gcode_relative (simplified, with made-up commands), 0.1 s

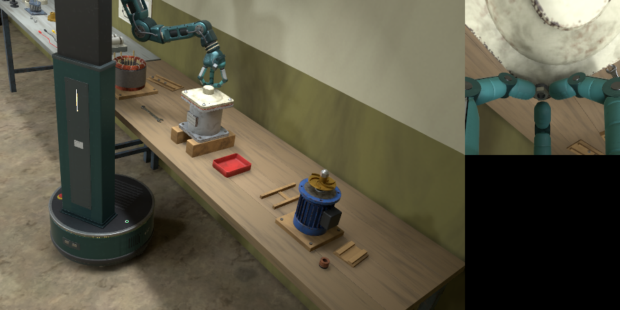R 98 -481 229, -1 0 -100, 9 100 0, 18, tips 0 -17 136, 15 8 137, -15 9 136. Base. Camera -1611 -1150 986, 82 25 -51, 37 -92 13

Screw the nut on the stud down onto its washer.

G91 G1 X0.4 Y-0.1 Z0.4 A0.0 B0.0 C-0.2 S15.9
M100 (thumb) 0.0 2.5 0.0
M100 (index) -2.7 -1.4 -0.1
M100 (middle) 2.1 -1.6 0.1
